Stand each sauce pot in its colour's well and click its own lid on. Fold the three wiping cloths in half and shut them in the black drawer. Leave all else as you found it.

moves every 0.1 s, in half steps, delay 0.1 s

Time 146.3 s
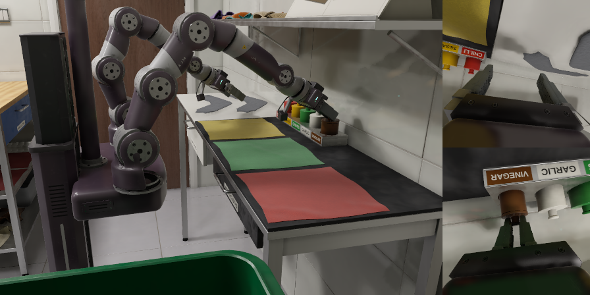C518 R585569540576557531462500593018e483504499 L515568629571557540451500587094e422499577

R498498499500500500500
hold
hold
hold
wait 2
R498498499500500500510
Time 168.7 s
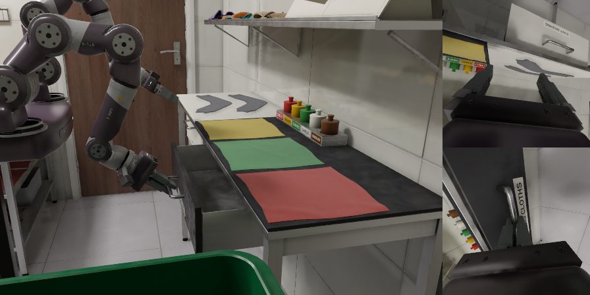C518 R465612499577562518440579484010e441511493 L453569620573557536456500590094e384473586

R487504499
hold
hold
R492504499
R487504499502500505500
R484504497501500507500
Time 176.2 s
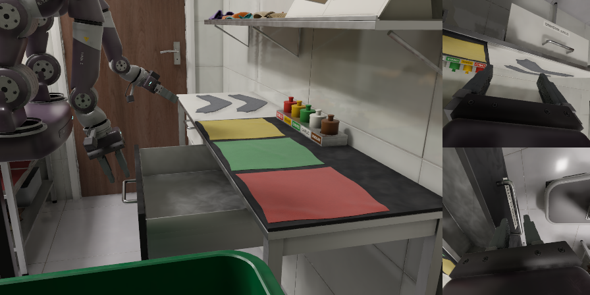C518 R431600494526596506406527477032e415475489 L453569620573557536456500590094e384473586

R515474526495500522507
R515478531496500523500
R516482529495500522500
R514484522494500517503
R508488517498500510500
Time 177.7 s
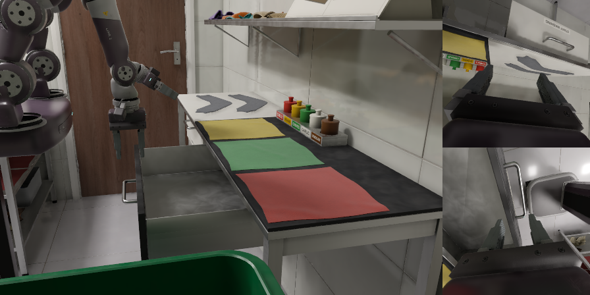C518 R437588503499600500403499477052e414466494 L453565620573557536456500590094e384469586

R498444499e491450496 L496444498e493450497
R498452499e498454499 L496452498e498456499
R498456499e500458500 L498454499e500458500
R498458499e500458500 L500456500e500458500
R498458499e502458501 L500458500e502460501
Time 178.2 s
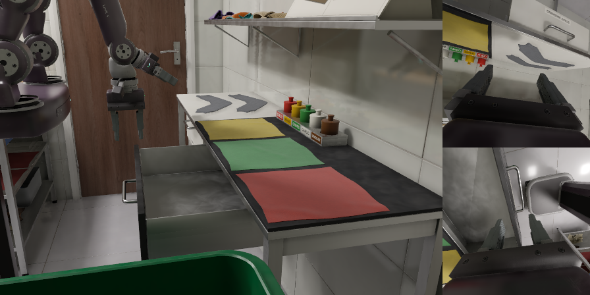C518 R437574503499600500403500477052e413453494 L452551620573557536456500590094e383457586

R498458499e502458501 L498456499e502458501
R498458499e502458501 L498456499e502458501
R498456499e500458500 L498456499e500458500
R498456499e500458500 L498456499e500458500
R498464499e505464502 L498464499e505464502
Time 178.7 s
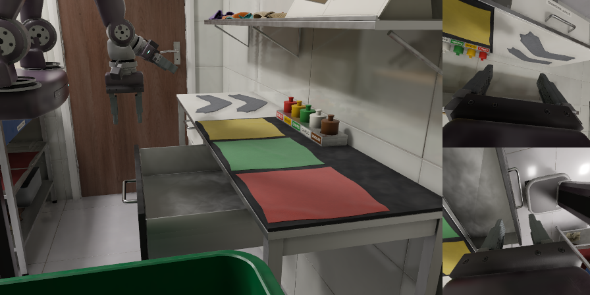C518 R437563503499600500403499477052e413442494 L453540620573557536456500590094e383445586

R498478499e513474506 L499478497e511474505
hold
L498498499
hold
hold
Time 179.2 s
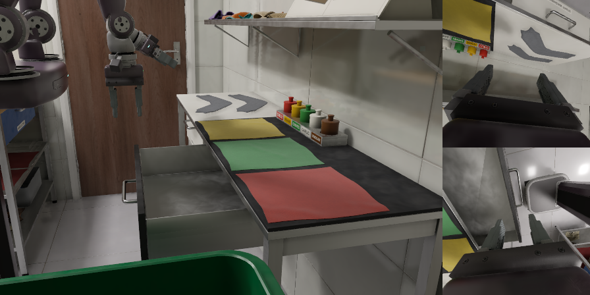C518 R437560503499600500403499477052e415436494 L453537620573558536456500590094e385440587

hold
B502501500
B512504500
B526508499
B540513498
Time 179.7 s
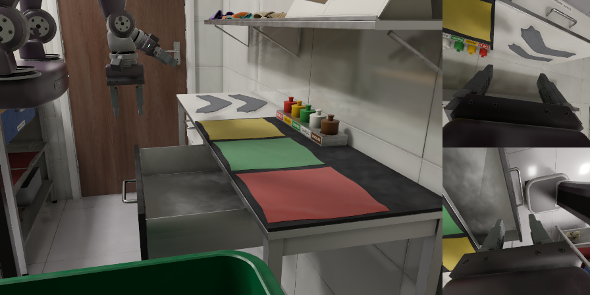C518 R438559504500600501403500477052e416436495 L454535621574557536456500590094e386440588

B549516498
B553517498
B551516499
B543514499
B530510499
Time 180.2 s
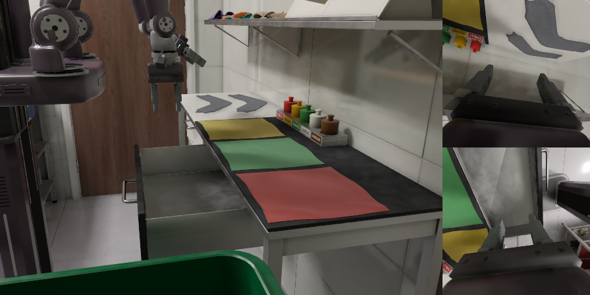C518 R464560519499600500403499477052e438436508 L480537636573558535456500590094e409440601

B515505499
hold
hold
hold
hold
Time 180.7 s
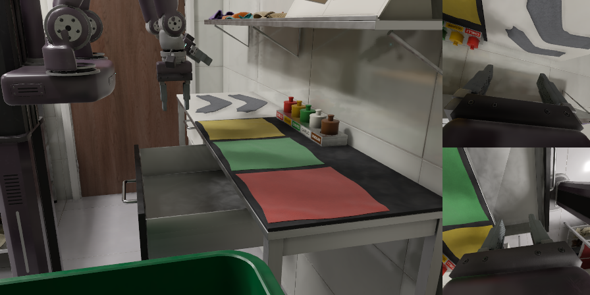C518 R467559521500600500403500477052e445436513 L484536638574557536457500590094e416440605

hold
hold
hold
hold
R502500501 L496500494501502503500
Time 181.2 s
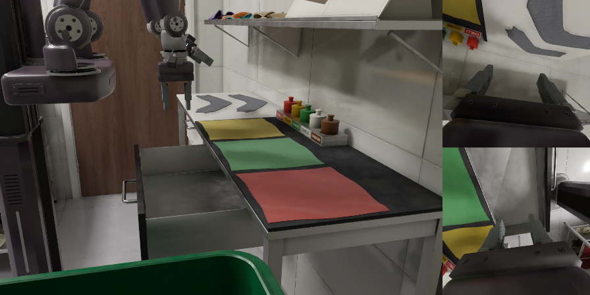C518 R468559522499600500403499477052e446436513 L485536639574557535457500590094e416440605

R510502507 L497506492503506508497
R517506512 L497514488507512514500
R521508516 L495518482510516517497
R524508519 L493518477509518519500
R526508520 L492520474510522522497
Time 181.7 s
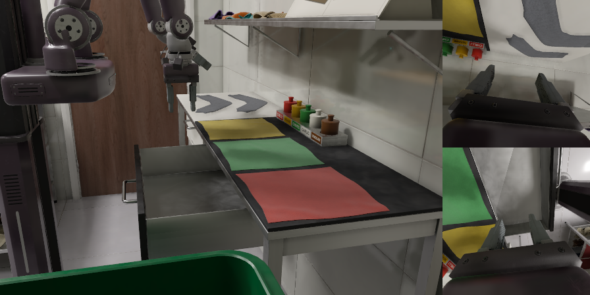C518 R472561525499600500403499477052e448438514 L484540636570563532466491593087e417440605

R528510521 L492522474510522522500
R528510521 L492522474510522522497
R528510521 L492520474510524522500
R528508521 L491520476508524521500
R528508521 L491520476508524521500
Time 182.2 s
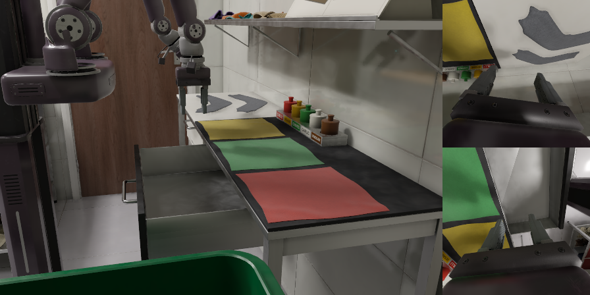C518 R480564531499600500403499477052e453443518 L482546629562575524490477597081e419440604

R528508521 L491520476508524521495
R528510521 L491520476508524521500
R528510521 L493520477507524518497
R528510521 L491520476507526518500
R526510520 L491520476507526518497
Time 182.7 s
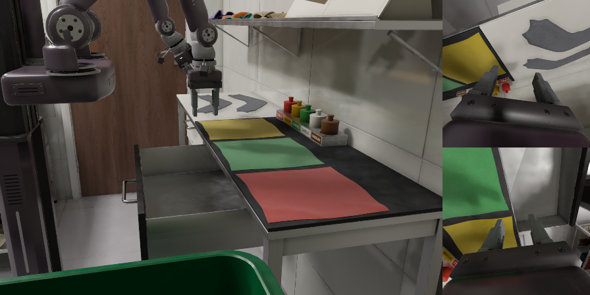C518 R488567537499600500403499477052e458448522 L480552623552584517516470594073e422441603

R526510520501500498500 L493520475507526518500
R528508521 L495520476505526518500
R528508521 L502520477505526518500
R528510521 L511522481505528518495
R528510521 L521524481505528518500
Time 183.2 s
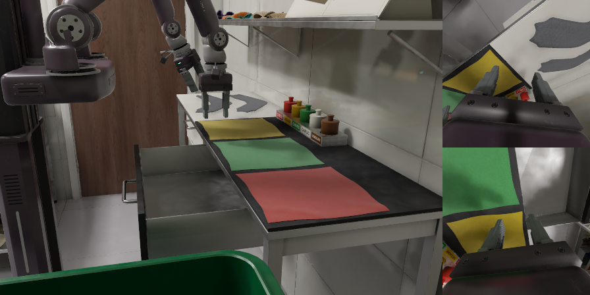C518 R496570542499600500403499477052e462453525 L480558617540591511544470585065e426443602

R526508520e507512505 L528522482504528515500e550516500
R523506517 L527518483503524512500
R520506513 L522518485502520510500
R517508512 L519518486502518510495
R520508513 L522518484501522512500
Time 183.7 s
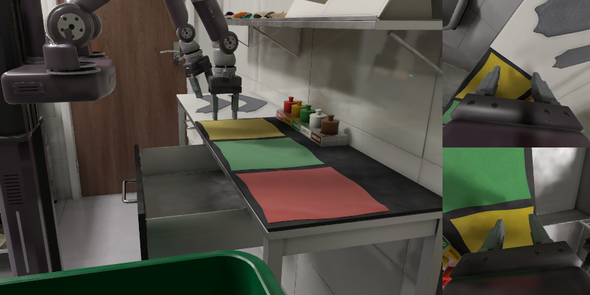C518 R503573547499600500403499477052e465459528 L487564613530595507565474571060e437447602

R524510515 L528522482503526514500
R529514515499500497500 L532526481503528514500
R528518510 L534524482503528514495
R530518507 L532524481501528513500
R531518505 L531524483501528513497
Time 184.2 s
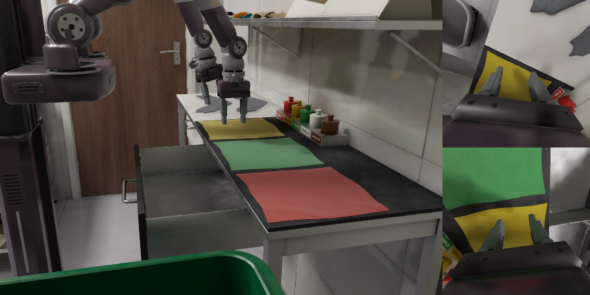C518 R510577551500600500403500477052e469465530 L496571609518598503584483552055e446455600

R528518506 L531526483501528513500
R528520506 L534526482501530513500
R528518506 L535530489501526513500
R526516505 L535538496501520513500
R518510504 L528534501500514511500
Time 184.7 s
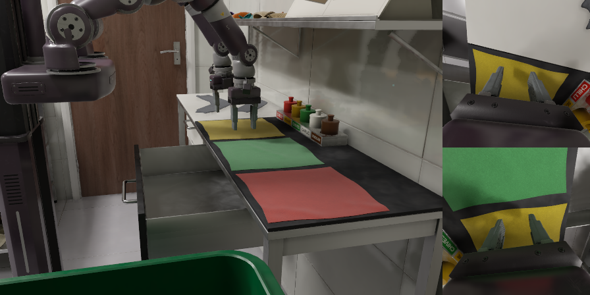C518 R518583553500600500403500477052e473474531 L505579605504600500596496529052e455468599

R510506502 L518526504499510506500
R504502502 L508512501
hold
L498498499
hold
